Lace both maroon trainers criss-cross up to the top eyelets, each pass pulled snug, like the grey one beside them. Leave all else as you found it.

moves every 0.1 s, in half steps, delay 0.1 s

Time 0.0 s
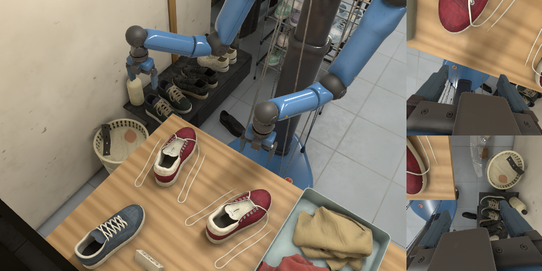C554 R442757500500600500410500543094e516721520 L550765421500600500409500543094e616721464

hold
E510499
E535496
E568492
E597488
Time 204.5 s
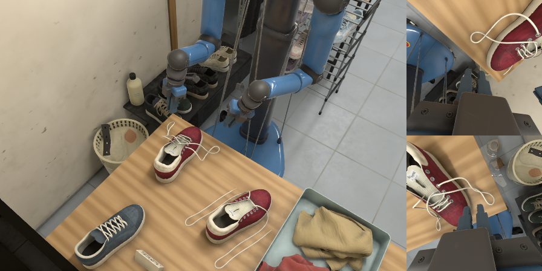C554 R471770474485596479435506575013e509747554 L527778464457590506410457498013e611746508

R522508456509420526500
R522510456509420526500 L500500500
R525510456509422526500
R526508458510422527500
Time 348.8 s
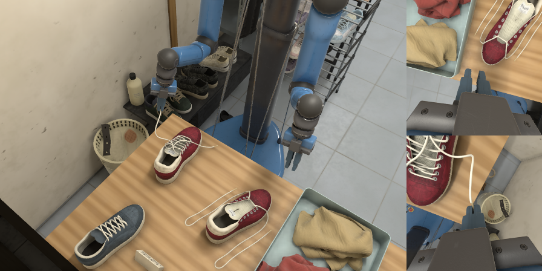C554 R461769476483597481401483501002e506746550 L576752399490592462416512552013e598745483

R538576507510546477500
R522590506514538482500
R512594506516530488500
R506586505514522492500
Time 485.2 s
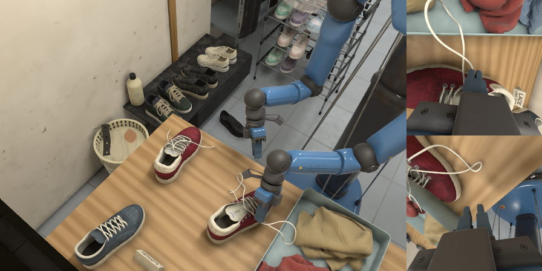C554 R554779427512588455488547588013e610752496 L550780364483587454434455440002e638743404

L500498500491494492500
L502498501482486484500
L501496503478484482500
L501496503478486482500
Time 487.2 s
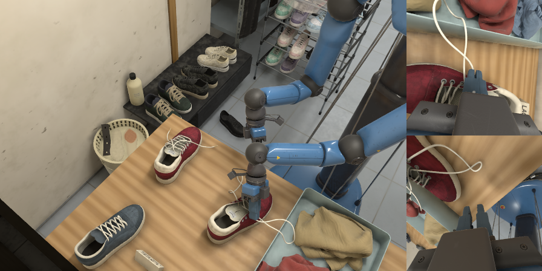C554 R554779427512588455488547588013e610752496 L546783367501580440434455439002e625736407

L499504497513510513500
hold
hold
hold
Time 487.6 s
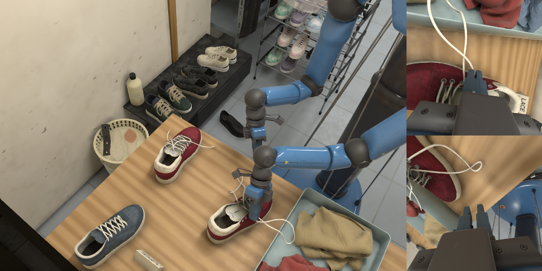C554 R554779427512588455488547588013e610752496 L546783366492584446434455440002e630739406

L500500500500500500510
hold
L501500498
hold
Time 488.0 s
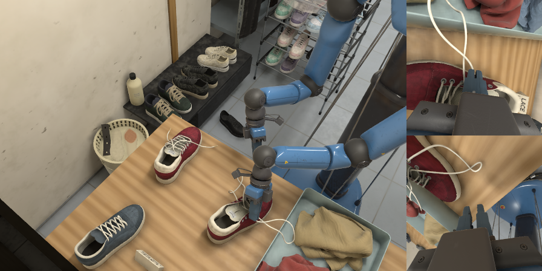C554 R554779427512588455488547588013e610752496 L546783366492584446434455439005e630739406

hold
hold
L501490505
L504476516501502498500
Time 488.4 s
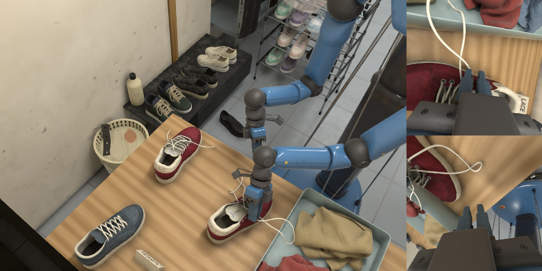C554 R554779427512588455488547588013e610752496 L546783366492584446434455439012e630739406

L525466520510514492500
L559464510524534484500
L583466499534552483500
L593468493534564486500
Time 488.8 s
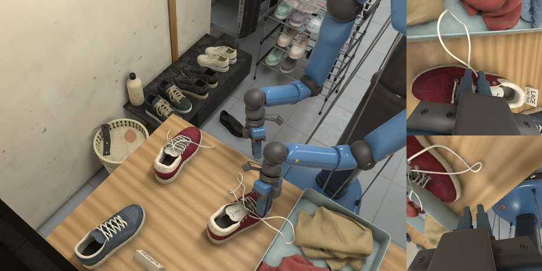C554 R554779427512588455488547588013e610752496 L555776369490590458421467448012e635742405

R494494494506508501500 L592474495530572493500
R483484485517520503500 L587482499527574498500
R469472470527532509500 L581494505525574506500
R456460450534542518500 L574508512523574512500
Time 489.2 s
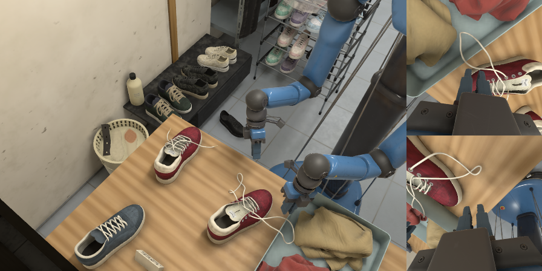C554 R552777425506592461497539592013e608751494 L574771369479597488403478491012e652748402

R458462435531524530500 L567522517523570516500
R473476425526478539500 L560534520523562523500
R488492427522442537500 L547532519520548524500
R497500440519428530500 L532524517514530520500
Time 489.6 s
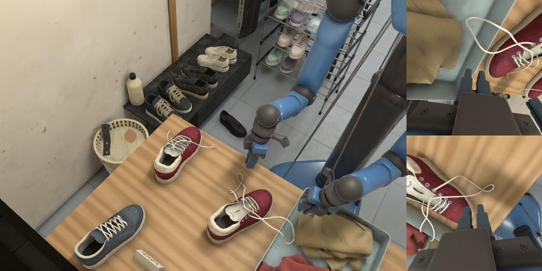C554 R544770408481596482483515597013e599748477 L589777373464591521416459535012e670751406

R501506449517424526500 L517514510507516511500
R501510452519422523500 L506506506502506504500
R501510452520422521500
R502508450522422522500 L500500500500500500500
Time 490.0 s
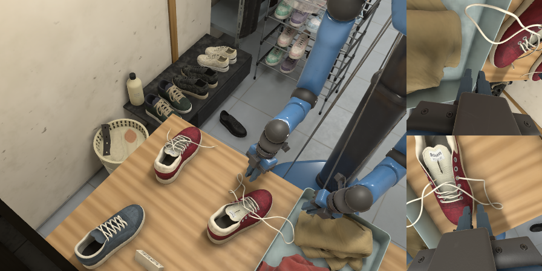C554 R544772397474595482431494572013e598746471 L591779375461588526421453540012e673752407

R504510451520424524500
R504508451522424522500
R502508454523424523500
R503508453525424524500 L500498500
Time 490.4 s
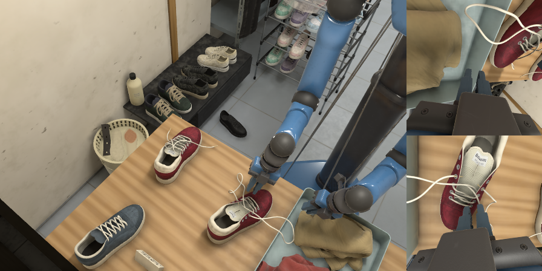C554 R545774387468593481407474527013e598744467 L592779374461588527421453540012e673752407

R503510453525424524500
R503508453525424524500
R503508457526430523500
R504504463523440521500
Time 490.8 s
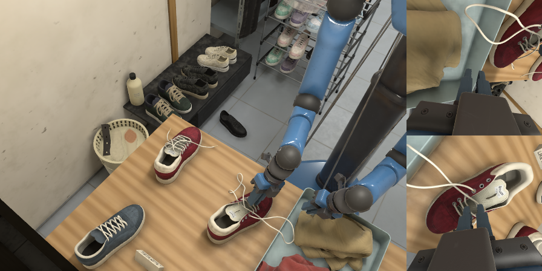C554 R545776376462590479419457461013e598741460 L592779374461588527421453540012e673752407

R503504472517454515500
R502502480510470511500
R499502490506484506500
R499500497
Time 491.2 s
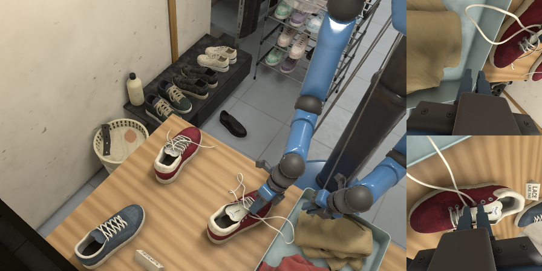C554 R546777371460589478436455438013e598740457 L592779374461588527421453540012e673752407

R500500500500498500500
hold
hold
R486500503502502501500
